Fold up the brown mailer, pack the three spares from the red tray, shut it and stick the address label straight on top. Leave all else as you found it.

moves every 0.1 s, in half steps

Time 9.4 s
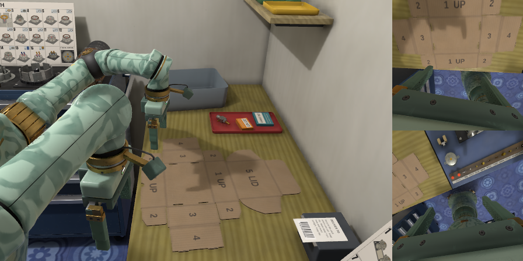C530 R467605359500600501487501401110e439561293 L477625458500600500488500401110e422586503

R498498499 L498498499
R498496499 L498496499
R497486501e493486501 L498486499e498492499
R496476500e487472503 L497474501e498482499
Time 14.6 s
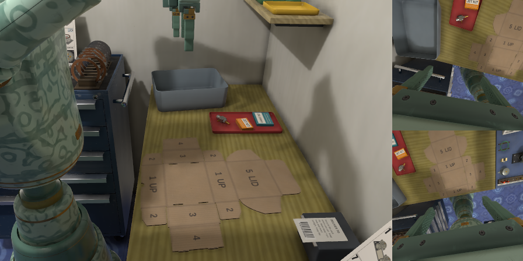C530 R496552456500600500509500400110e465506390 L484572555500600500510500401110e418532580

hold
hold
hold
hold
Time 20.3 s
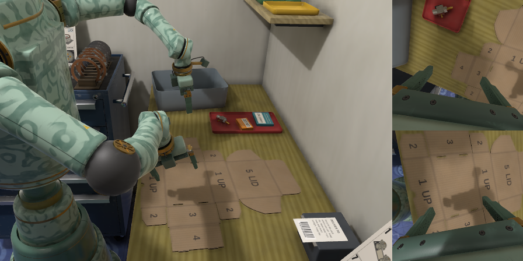C530 R492650448526592529594469512110e468580363 L495632521512598514521511403110e444549565

L464620382482514487500e532564462
L463588404482512491500e521550470
L472552435487510496500
L486522469
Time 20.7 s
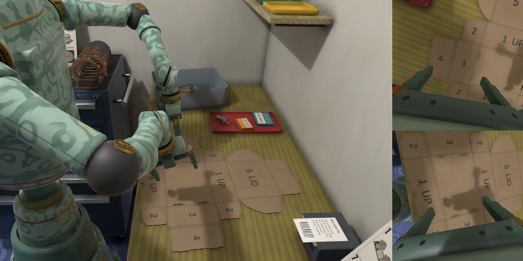C530 R491650448526592529594469512110e468580363 L489648504517599504514502401110e449560558

hold
L499500497498500499500
hold
R500500500500500500481
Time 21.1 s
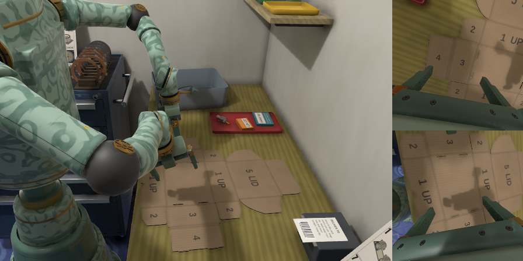C530 R491650448526592529594469512109e468580363 L489649503517598502513500401110e449561557

R503520499
R505548498
R506566496
R508570497501500498484
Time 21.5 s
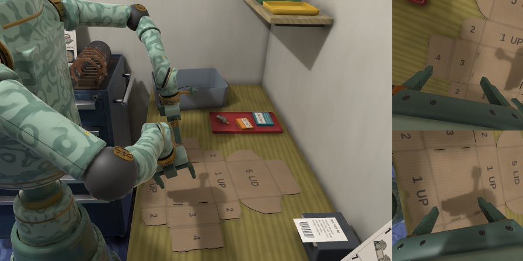C530 R493660448526592529594469512077e466584365 L489649503517598502513500401110e449561558

R505556498
R500536500
R496516500
R492506498
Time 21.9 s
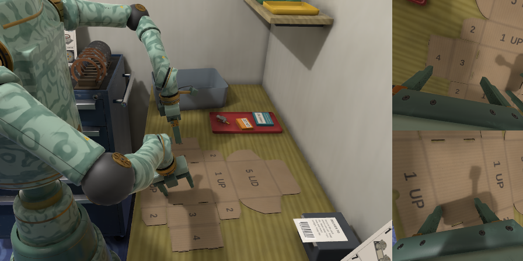C530 R493667448527592530594469512074e464588367 L489649503517598502513500401110e449560558

R477502497
R460502496
R440502495
R425502494
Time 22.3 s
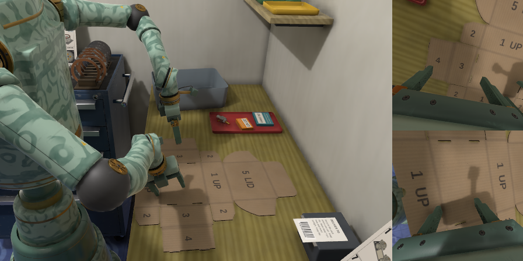C530 R485667447527592530594468512074e462590364 L489649503517598502513500401110e449561558

R427502495
R438502494
R460502496
Re498500499
